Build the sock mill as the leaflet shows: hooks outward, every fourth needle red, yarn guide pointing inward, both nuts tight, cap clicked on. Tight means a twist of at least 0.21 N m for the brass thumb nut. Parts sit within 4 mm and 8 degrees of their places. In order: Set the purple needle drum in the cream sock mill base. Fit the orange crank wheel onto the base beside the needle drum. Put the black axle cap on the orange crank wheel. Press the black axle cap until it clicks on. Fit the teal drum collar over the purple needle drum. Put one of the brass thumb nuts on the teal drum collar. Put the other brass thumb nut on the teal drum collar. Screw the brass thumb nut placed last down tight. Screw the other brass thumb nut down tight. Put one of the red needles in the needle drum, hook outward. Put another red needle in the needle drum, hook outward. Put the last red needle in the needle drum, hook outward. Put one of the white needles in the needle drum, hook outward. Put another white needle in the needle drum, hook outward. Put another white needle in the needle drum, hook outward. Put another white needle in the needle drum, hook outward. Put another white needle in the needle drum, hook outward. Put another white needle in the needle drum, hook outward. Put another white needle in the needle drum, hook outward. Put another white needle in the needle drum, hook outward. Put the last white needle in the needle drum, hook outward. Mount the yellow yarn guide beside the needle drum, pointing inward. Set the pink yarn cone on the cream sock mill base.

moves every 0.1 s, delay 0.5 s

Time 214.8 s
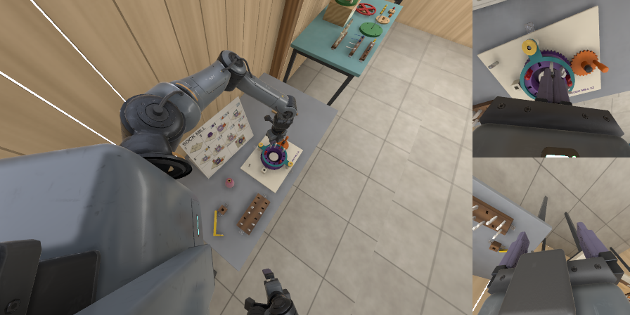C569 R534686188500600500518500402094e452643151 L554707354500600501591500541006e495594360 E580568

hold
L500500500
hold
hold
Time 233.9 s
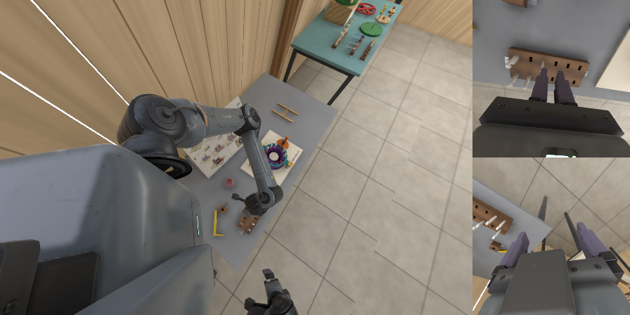C569 R534686188500600500518500402094e452643151 L519713258500600500559499580017e509623328 E580568

L501514501
L500515501
L500513500
L500508500
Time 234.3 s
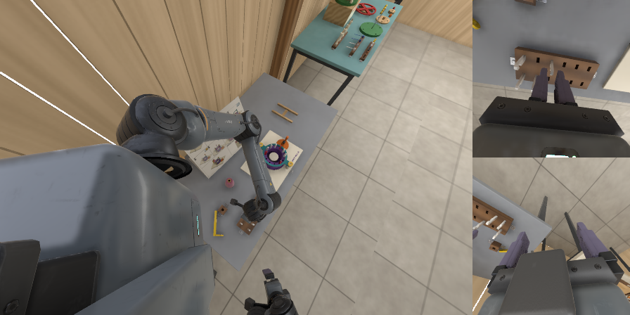C569 R534686188500600500518500402094e452643151 L519714256500600501559499580017e509624327 E580568

hold
L500500500
L500500500500500500483
hold
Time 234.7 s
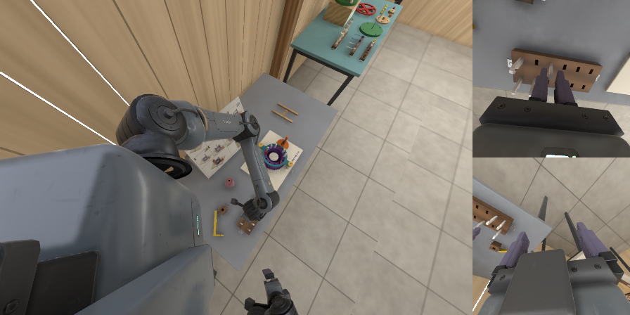C569 R534686188500600500518500402094e452643151 L519720257500600500560500580017e508625327 E580568

hold
hold
hold
hold
hold
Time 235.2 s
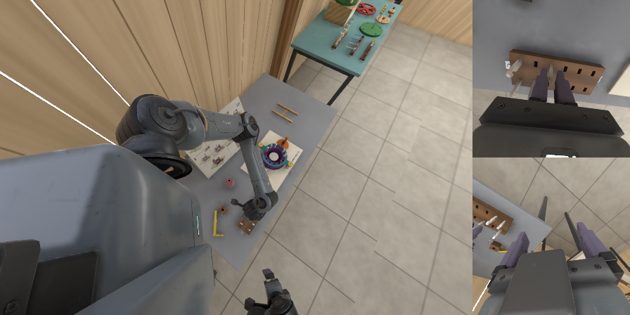C569 R534686188500600500518500402094e452643151 L519721257500600500560500580017e508625327 E580568

hold
L500486500e505494502
L502472503e508489506
L512468515
L521471529
L531478543
